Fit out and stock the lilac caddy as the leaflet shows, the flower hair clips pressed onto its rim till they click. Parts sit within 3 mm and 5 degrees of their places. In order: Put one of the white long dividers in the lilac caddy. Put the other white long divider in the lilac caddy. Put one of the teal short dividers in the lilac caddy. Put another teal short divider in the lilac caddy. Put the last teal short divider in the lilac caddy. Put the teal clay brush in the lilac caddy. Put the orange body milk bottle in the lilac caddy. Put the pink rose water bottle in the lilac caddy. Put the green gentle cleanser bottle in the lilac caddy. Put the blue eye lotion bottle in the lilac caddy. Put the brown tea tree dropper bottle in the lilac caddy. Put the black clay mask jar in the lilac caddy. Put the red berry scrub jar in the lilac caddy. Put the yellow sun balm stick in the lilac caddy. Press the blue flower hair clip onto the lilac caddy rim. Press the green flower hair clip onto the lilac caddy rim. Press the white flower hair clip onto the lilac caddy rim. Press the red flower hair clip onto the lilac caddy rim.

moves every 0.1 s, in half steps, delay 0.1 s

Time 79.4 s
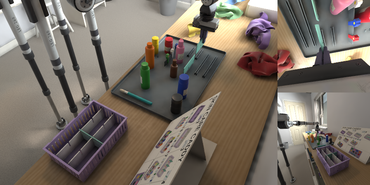C546 R574667497500600500417500556002e508606558

R449396452500486500500
R428420434500478500500
R414448421501470502500
R406470414501464502500
R404488411498462501500
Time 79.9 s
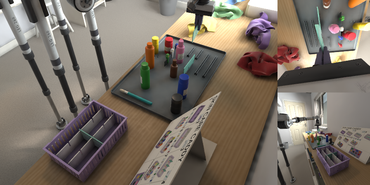C546 R558645482500600501408500540002e507594555

R402498410498462501500
R401504408498460501500
R401504408498460501500
R403504409498460501500
R403506409499462503500
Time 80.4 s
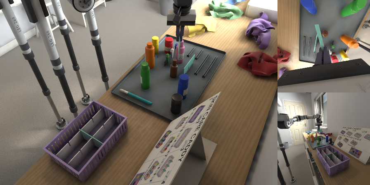C546 R533645458500600500400500506002e511589544

R403506412501462502500
R402506410500460500500
R402504410500460500500e516496412
R402504410498460501500e517512405
R404504411498460501500e510504399
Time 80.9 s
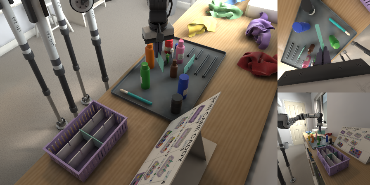C546 R508646434500600501404500471002e516586521

R404504411498460501500
R402504410500462500500e497502388
R402504410500462500500e492518379
R403506409500460500500e482510382
R404508411497460499500
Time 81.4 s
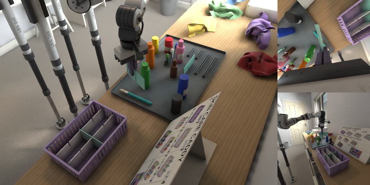C546 R483647410500600501420500440002e514586491

R404512411497464499500
R404520411498468501500
R412534416500474500500
R423554428500482500500
R445562448
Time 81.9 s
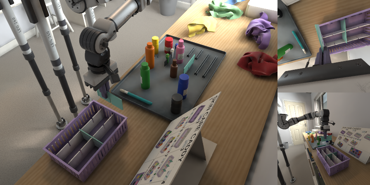C546 R458653388500600501440501420002e502588463

R470562473
R491546491497500499500
R499522498
hold
hold
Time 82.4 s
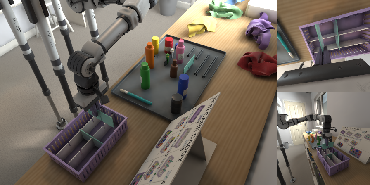C546 R453664382500600500442500418002e500592458

R500500500
R500504500
R502512499
R502524499
R500538500
R500548500
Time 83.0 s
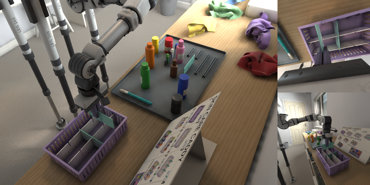C546 R453668382500600500442500418002e500595457

R500550500
R500550500
R501550502
R500546500
R500538500
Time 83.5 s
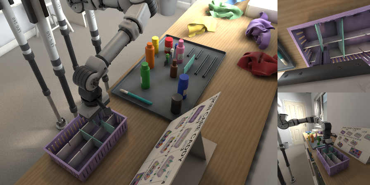C546 R453681382500600500442500418002e500601455

R500524500
R500510500
hold
hold
R500504500500500500518
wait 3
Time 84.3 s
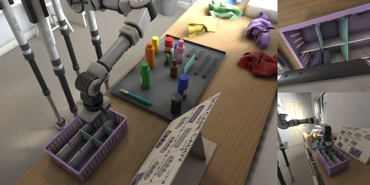C546 R453685382500600500442500418002e500603455

hold
hold
R500490500
R500476500
R500458500
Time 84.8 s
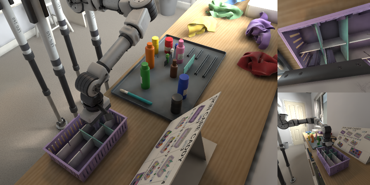C546 R453684382500600500442500418020e500602455

R500442500
R514434509
R535440527500504500500
R559452546500514500500
R581466566500526500500e548484585
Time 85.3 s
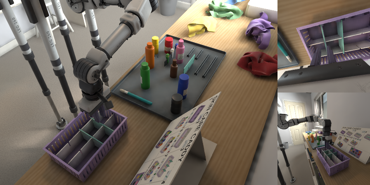C546 R457670386500600499440500420020e504593464

R594476577503538501500e554498600
R600484580503548501500e549498608
R600490580500552500500e541500610
R601494582500554500500e535506611
R603494581500554500500
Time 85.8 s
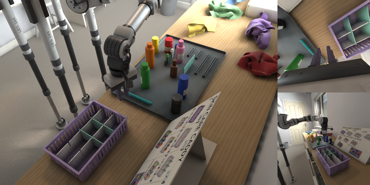C546 R482664406500600499415500448020e516593492

R603494581502552499500
R601494582502552499500
R600494580500554500500
R602494579500554500500
R603494581502554499500
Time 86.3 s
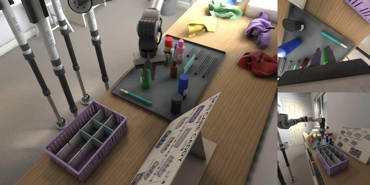C546 R508663427500600499400500493020e519596519

R603496581502554499500
R600496580500554500500
R601498582500552500500
R602504579500550500500
R597516575502542499500
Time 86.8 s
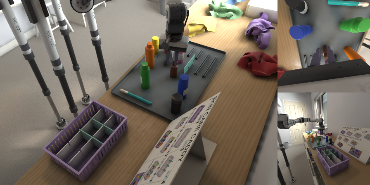C546 R534662449499600499408500540020e515600538

R587530569502530499500
R565540554501516497500
R537546530
R515538510500502500500
R503522501
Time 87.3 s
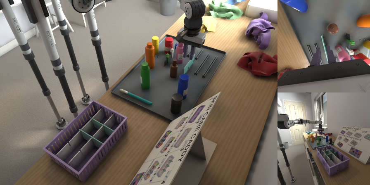C546 R551671462500600500417500556020e514606544

hold
hold
R500498500
hold
R500504500
R498522501
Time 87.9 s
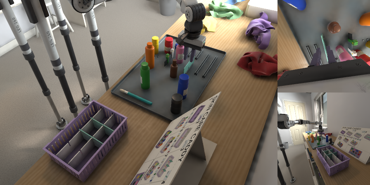C546 R551672462500600500417500556020e514606544

R498542501502500499500
R498544501
R500536500
R500532500
R500534500
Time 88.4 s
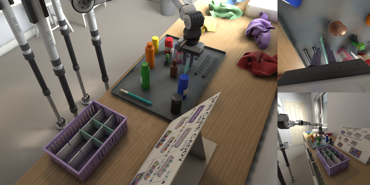C546 R551682462500600501417499556020e515610544

R500524500
hold
hold
hold
R500500500500500500480
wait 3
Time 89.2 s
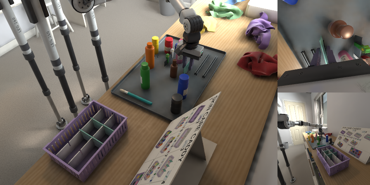C546 R551685462500600501417500556020e515612543

hold
hold
R500494500
R500484500
R500468500
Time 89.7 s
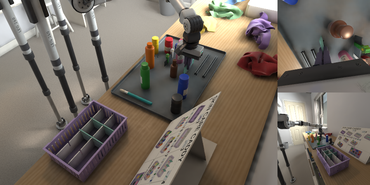C546 R551684462500600501417500556002e515611544

R500456500e497486506
R497434495
R489406488501498502500
R473388471500492500500
R452394453500486500500
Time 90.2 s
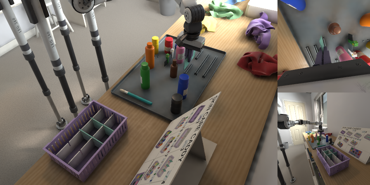C546 R550667461500600501417500555002e514602543

R433416434500478500500
R421438420501468502500
R414458412500462500500
R408474409500460500500
R407486407498458501500
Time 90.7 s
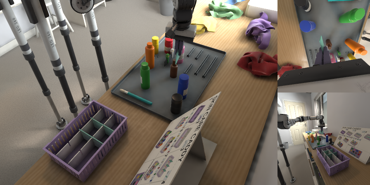C546 R531649442500600501405500532002e516591528

R407490407498458501500
R407492407500458500500
R406492405500460500500
R406492405498460501500
R407492407498458501500
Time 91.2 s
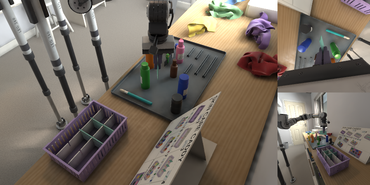C546 R506646417500600501400500496002e515585503

R407492407500458500500e486512394
R406492405499458498500e480518391
R406494405499460498500
R409492406499460498500
R407490407498458501500
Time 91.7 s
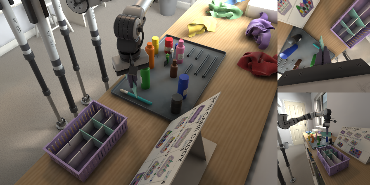C546 R482645392500600501408500460002e508585475

R407492407498458501500
R406494405498460501500
R406500405499460498500
R407512407499462498500
R411530410497466499500
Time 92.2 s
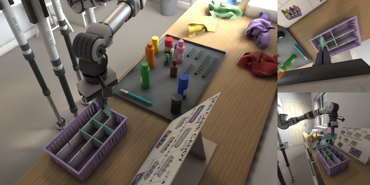C546 R458643368500600501429501429002e489586448

R423554421498474501500
R442578438498484501500
R463584461497492499500
R483574482
R497550495
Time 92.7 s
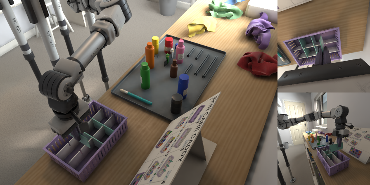C546 R442660351500600500442500418002e475596435

hold
R503506501
hold
hold
R498508501501500502500
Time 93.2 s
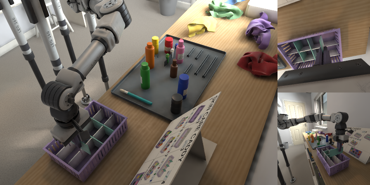C546 R442664351500600500442500418002e476598435

R498518501
R499532503
R501544502
R500550500
R497552499
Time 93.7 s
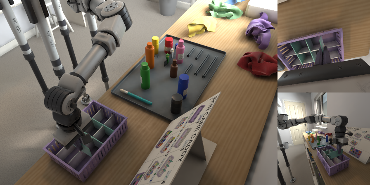C546 R442672352499600500442500418002e476602434

R500552500
R500550500
R500542500
R500532500
R500516500
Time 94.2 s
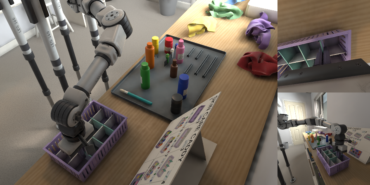C546 R442684351499600500442500418002e476608433

hold
R501506502
hold
R501506502502500499528
hold
hold
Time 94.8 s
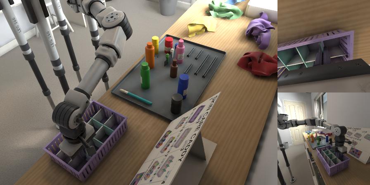C546 R442685351499600500442500418002e475608433

hold
hold
R500498500
R500496500
R502484499
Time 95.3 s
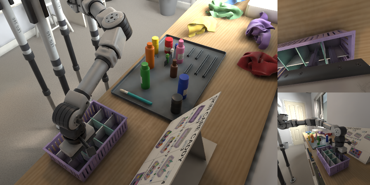C546 R442685352499600501442500418030e475608433

R500468500
R500448500
R502436504
R518438520500510500500
R533450541500524500500
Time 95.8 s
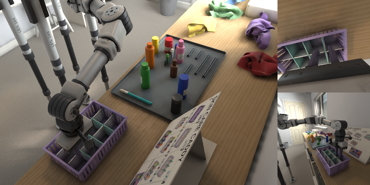C546 R443672353500600500440500420030e478601435

R543468554500546500500
R545482558501564502500
R543492554500576500500
R541496551500578500500
R539498552502578499500
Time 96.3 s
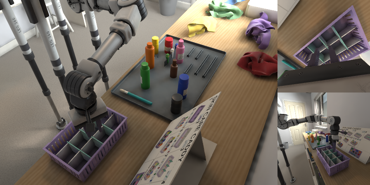C546 R454667367500600499407500464030e493597448

R539498552503578501500
R541500551500578500500
R541502551500578500500
R538502550500578500500
R538502550503578501500
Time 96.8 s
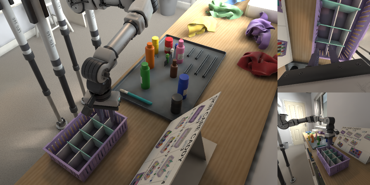C546 R464667380500600500405500532030e504598461

R541502551502578499500
R541502551500578500500
R538502550500578500500
R538502550501578502500
R538504550501578502500
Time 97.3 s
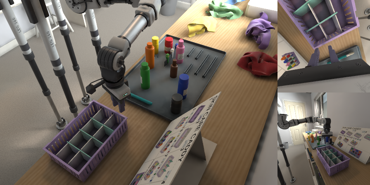C546 R474668394500600500449500586030e512599475

R541504551500578500500
R541504551502578499500
R539504552502578499500
R538508550500578500500
R541510551500576500500
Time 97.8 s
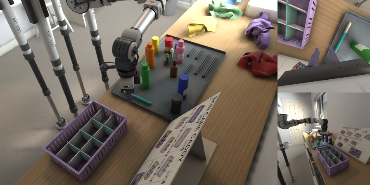C546 R485669407500600500517500599030e517602491

R546516557503570501500
R549522562503560501500
R538532550500538500500
R522538529500516500500
R508528511
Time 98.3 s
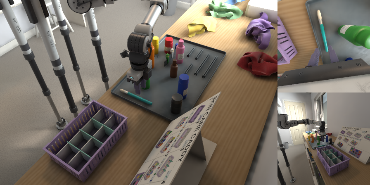C546 R494676420499600500556500583030e520606505

hold
hold
hold
R500532500
R501560497499500498500
R499556498
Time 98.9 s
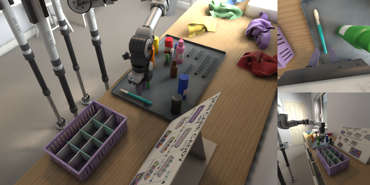C546 R495681420500600501556500583030e520609505

R500530500
R500516500
R500516500
R500520500
R500518500
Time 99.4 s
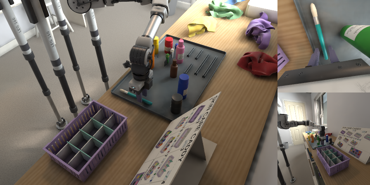C546 R495689420500600500556499583030e521612504

R500510500
hold
hold
R500500500498500501470
hold
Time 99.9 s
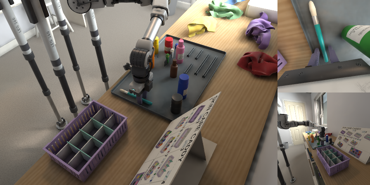C546 R495691420500600500556500583030e521613504

hold
hold
hold
hold
R500498500
R500484500
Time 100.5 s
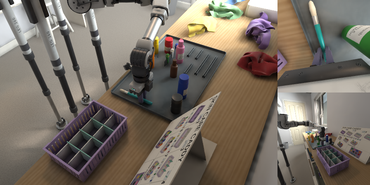C546 R495691420500600500556500583013e521613504

R496466497e499490498
R485440492502494499500
R470424482502484499500
R447426469502462499500
R431440460502442499500
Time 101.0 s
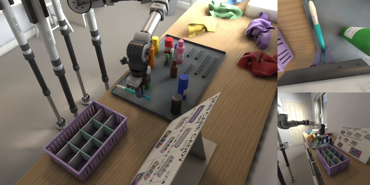C546 R491678417501600500549500587013e520606500

R422454456503430501500
R418464453503426501500
R415472452503424501500
R413478449503424501500
R412482450503424501500
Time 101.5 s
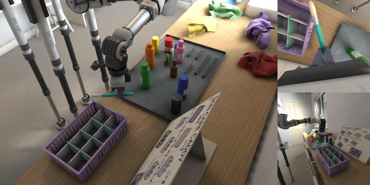C546 R470667405500600503488497599013e514600479

R412484450503426501500
R412488450501426502500
R411492448501426502500
R413498449501436502500
R420506452499452503500
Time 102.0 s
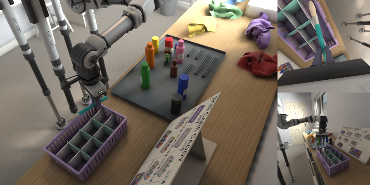C546 R447664392496600504429495571013e502597459

R444522467498472501500
R470532482
R490524494
R497508499
hold
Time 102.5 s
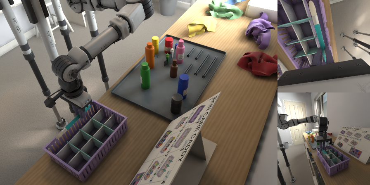C546 R437669385495600503418494557013e497599452

hold
R502514499
R501530497
R501544497
R500548500
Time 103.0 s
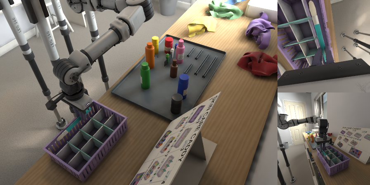C546 R437674385495600503418494557013e497601451

R501542502
R498532501
R500520500
R498514501
R498510501
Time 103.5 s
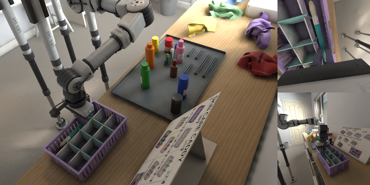C546 R437682385495600503418495557013e497605451

R496510502
R496510502
R498512501
R500516500
R500520500
